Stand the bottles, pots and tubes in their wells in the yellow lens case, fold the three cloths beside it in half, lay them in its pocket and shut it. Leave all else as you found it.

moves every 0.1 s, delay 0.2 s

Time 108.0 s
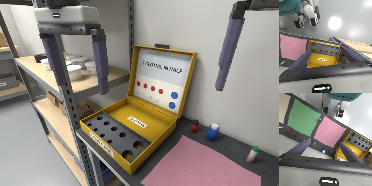C527 R555530302500600500407500538128e579479233 L463539329500600500407500538128e406490284 E522527

hold
E491502
E469507
E438515
E406523
E379530
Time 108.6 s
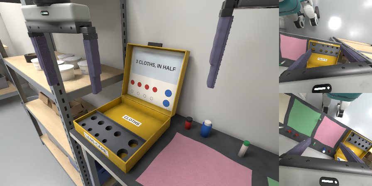C530 R542529310500600500402500522128e577478246 L447538321500600500402500522128e398489268 E513529

E362534
E357535
E365533
E384528
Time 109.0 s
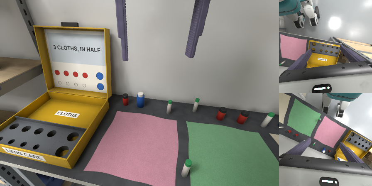C537 R495526320500600500404500471128e557476281 L407535283500600500404500471128e391486212 E483537

E413521
E449512
hold
hold
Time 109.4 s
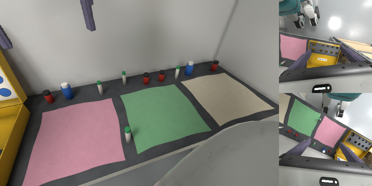C543 R457523310500600500425500434128e530473301 L392533240500600500425500434128e407483169 E459543

hold
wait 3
E502500
E518500
E547498
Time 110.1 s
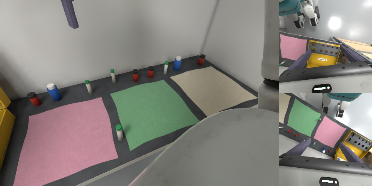C543 R455523309500600500427500432128e528473302 L392533237500600500427500432128e409483166 E457543

E581497
E609496
E623496
E620496
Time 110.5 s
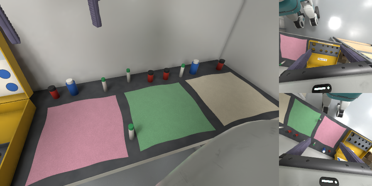C543 R480523319500600500410500456128e548473291 L399533268500600500410500456128e395484195 E474542

E600496
E566497
hold
hold
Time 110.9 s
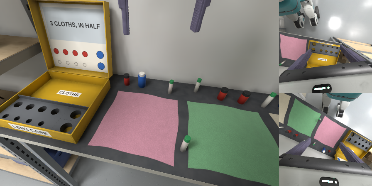C542 R523524318500600500400500500128e571474263 L428533309500600500400500500128e391484246 E500541

hold
hold
hold
hold
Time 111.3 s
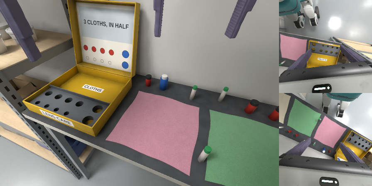C541 R527524317500600500400500505128e572474260 L432533312500600500400500505128e392484251 E503541

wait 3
R500501500e502495500 L500501500e498496500
Re504491500 Le497493500
Re504490500 Le496492500
Re504489501 Le495492501
Re505487501 Le495491501
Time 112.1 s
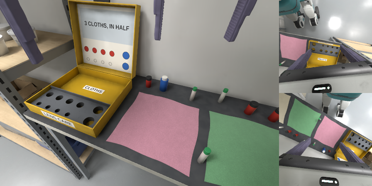C541 R527527317500600500400500505128e573473260 L432536312500600500400500505128e391484251 E503541

Re505486501 Le495489501
Re505485501 Le495488501
Re505483502 Le495487501
Re504482502 Le495486501
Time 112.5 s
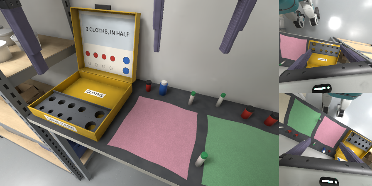C541 R527533317500600500400500505128e575474260 L432543312500600500400500505128e389486251 E503541

Re504482502 Le495486501
Re504483503 Le495486502
Re504483503 Le495486502
Re503483503 Le496486502
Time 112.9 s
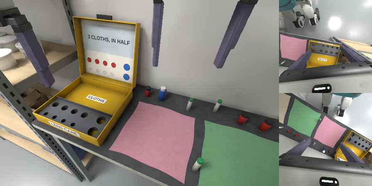C541 R527542317500600500400500505128e577475261 L432551312500600500400500505128e387489252 E503541

Re503483503 Le496486502
Re503483504 Le496486503
Re502483504 Le496485503
Re501483504 Le497485503
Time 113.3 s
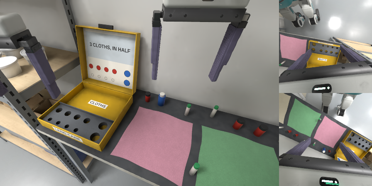C541 R527551317500600500400500505128e578476263 L432560312500600500400500505128e385491253 E503541

Re501483504 Le497485503
Re501484504 Le497486503
Re501487504 Le498489503
Re500490503 L500499500e498491502
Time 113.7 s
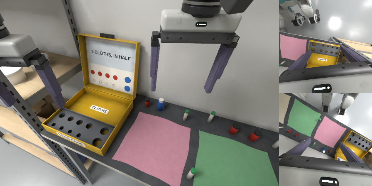C541 R527561317500600500400500505128e579479265 L432571312500600500400500505128e384495255 E503541

R500499500e500492502 Le499493501
Re500494502 Le499494501
R500499500
hold
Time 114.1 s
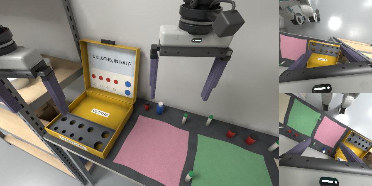C541 R527566317500600500400500505128e579479266 L432575312500600500400500505128e383495256 E503541

hold
hold
R503500499500503500500
R507502498499506500496e509501501
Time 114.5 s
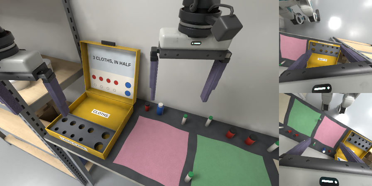C541 R527566317500600500400500505128e579480266 L432575312500600500400500505128e383496256 E503541

R513504496498509500500e516505503
R517506495498512500491e521508501
R520507494498515501500e523510499
R522507493497517501496e525510497
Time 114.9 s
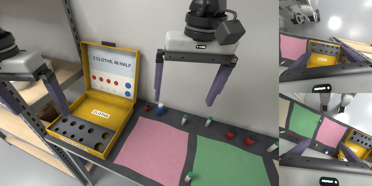C541 R532568316500600498402500518119e585482267 L432576312500600500400500505128e383496256 E503541

R523508493497518501500e525511497
R523508493497518501496e526512496
R522507493498517501500e526513495
R522507493498517501496e526515493
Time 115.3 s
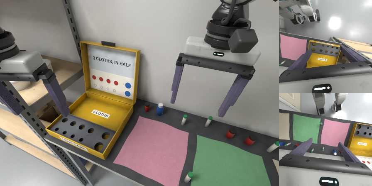C541 R542572313497600494410499544111e596487265 L432576312500600500400500505128e383496256 E503541

R523508493497517501500e525516492
R523508493497517501496e525517492
R522508493498518501500e526518490
R522508493498518501496e526519488
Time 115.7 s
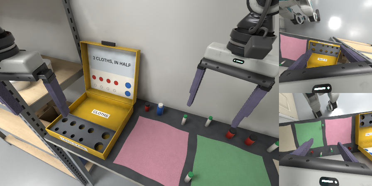C541 R552575310493599492425500566103e608494262 L432576312500600500400500505128e383496256 E503541

R522508494498517502500e525520487
R522507495498517502496e524521486
R522507494498517502500e523522484
R522508494499517502496e522524483
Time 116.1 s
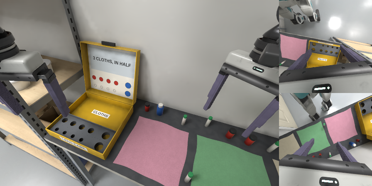C541 R562579307487599492446500584095e619503256 L432576312500600500400500505128e383496256 E503541

R522508494499517502500e521524481
R522508494499518502496e519524480
R522507494499518502500e517525480
R522507494499517502496e515525479
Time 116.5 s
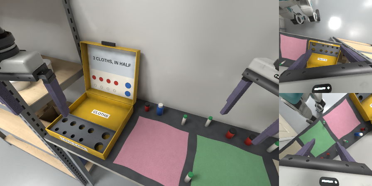C541 R572582304482598495471500596087e629514247 L432576312500600500400500505128e383496256 E503541

R523508495499517502500
R523508495500517503497
R522508495500517503500
R522508495500517502495
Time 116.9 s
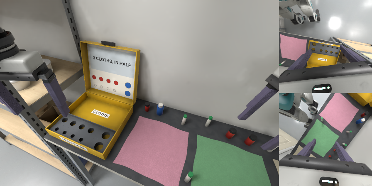C541 R583586302476597501501500600080e635525237 L432575312500600500400500505128e383496256 E503541

R522507495500518502500
R523507495500518502496
R523508495501517502500
R523508496501517502496
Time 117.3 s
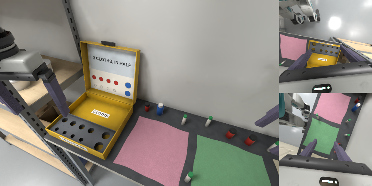C541 R592589300474596507525500597071e638534226 L432575312500600500400500505128e383496256 E503541

R523508495501518502500
R523508495501518502496
R523508495501517502500
R524508496501517502496
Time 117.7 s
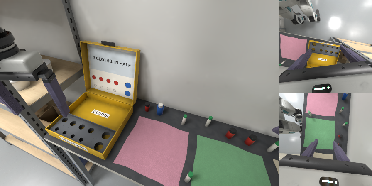C541 R602592298473595516550500586063e638544215 L432575312500600500400500505128e383496256 E503541

R524507496501517502500
R524507495502517502496
R524508495502518501500
R524508496502518501496e493517483
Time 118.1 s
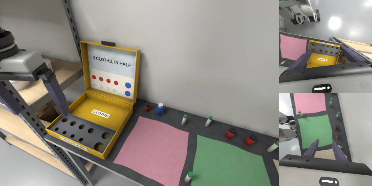C541 R613596295475594525571500570055e636551206 L432576312500600500400500505128e383496256 E503541

R524508496502517501500e492518484
R524508495502517501496
R524507495502518501500
R524507495502517501500
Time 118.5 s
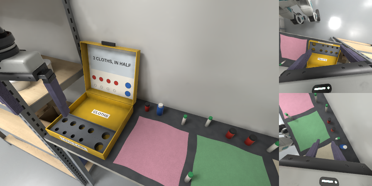C541 R624600293481592534587500549047e633559199 L432576312500600500400500505128e383496256 E503541

R521506496502514500500
R517505497502512500497e494509492
R511504498501508500500
R507502499500505500500
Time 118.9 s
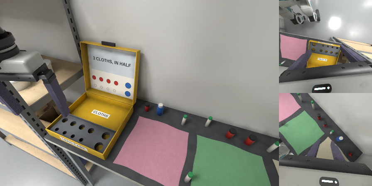C541 R634602292489591541597500526044e630563193 L432576312500600500400500505128e383496256 E503541

hold
hold
hold
hold
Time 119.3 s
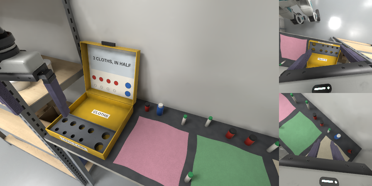C541 R635603291490591541597500523044e630563193 L432576312500600500400500505128e383496256 E503541

L498499500
L494499500501498500500
L490498499501497499500
L487498498501496499500
L485497498501495499500e492503486
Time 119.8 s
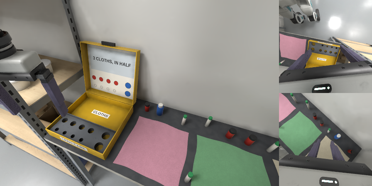C541 R635603291490591541597500523044e630563193 L429575312501600501400501502128e381497254 E503541

L483497497502495499500e492503484
L481498496502494498500e489507482
R500500500 L479500495502494497500e487511481
L479501494502494497500e486515480
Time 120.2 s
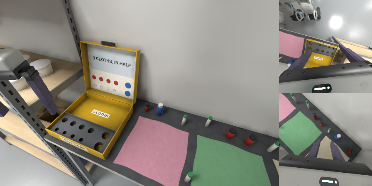C541 R635603292490591541597500523044e629563193 L422574311503600504400503494128e377500247 E503541

L481502493501493496500e486518480
L485504492501493495500e486521481
R500500500 L488507492501495494500e486524482
L492510492501496494500e487528485
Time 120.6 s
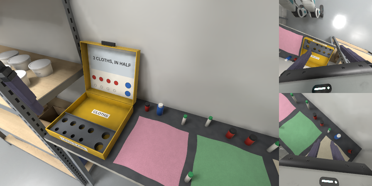C541 R635603292490591541597500523044e630563193 L413575307511599508402512483128e370508237 E503541

L497512493501497493500e489531488
L503513494500498492500
L510514496500500492500
L516515498500503492500e494536503
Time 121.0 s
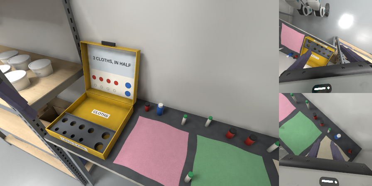C541 R635602291490591541597500523044e630563193 L413581304523597509405524480128e365522232 E503541

L522514499500505492500e496540510
L528512501501507492500e498540514
L533510501501509493500e502538520
L537507502501510495500e505530525
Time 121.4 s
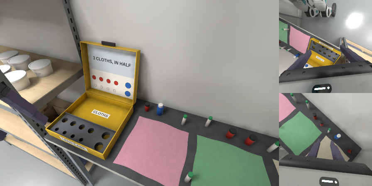C541 R635603291490591541597500523044e630563193 L422586304534594508407535487128e363539235 E503541

L540503504502512496500e508524530
L541501503503514497500e511519533
L541500502504515499500e513514535
L541497501504515500500e515510536
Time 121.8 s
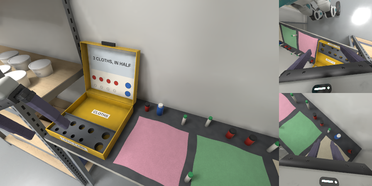C541 R635603291490591541597500523044e630563193 L439588306541591503409540505128e367551248 E503541

L538496500505515502500e517505536
L535495498506515503500e518499534
L532495497506515505500e518494533
L528495498506514506500e518489531
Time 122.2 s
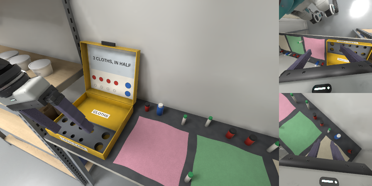C541 R635603291490591541597500523044e630563193 L458586305537593501412535533128e374553264 E503541

L524495498506513506500e519487528
L520495497506512507500e518484525
L517495497507511508500e518484523
L514496498506509507500e517485519
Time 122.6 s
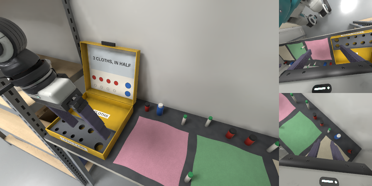C541 R635603291490591541597500523044e630563193 L467585304528596503417523550128e383547277 E503541

L511497499505508507500e516483516
L508497500505507507500e513483513
Re500498499 L506497500505506506500e511486510
L505498500504505505500e510489508
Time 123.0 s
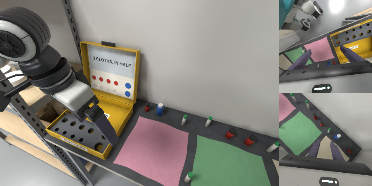C541 R635604291490591541597500523044e629563193 L473584304516598509423507563128e390541285 E503541

L503499500503504503500e508492505
L502499500502502502500
L501499500501501501500
hold
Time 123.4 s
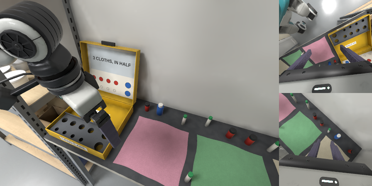C541 R635603292490591541597500523044e630563193 L474582304512598512426501567128e393536288 E503541

hold
L501500499500500500495
L506502498501503500500
L513504497501506500484
L523507495500509499500
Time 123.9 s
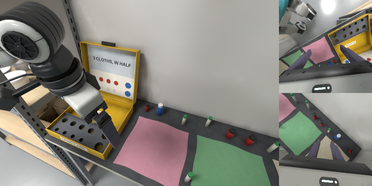C541 R635603291490591541597500523044e630563193 L474582304512598513426500568128e395536289 E503541

L531510494500512499470
L537512492501514499500e528502516
L541513491501516498486
L542513491501517498500
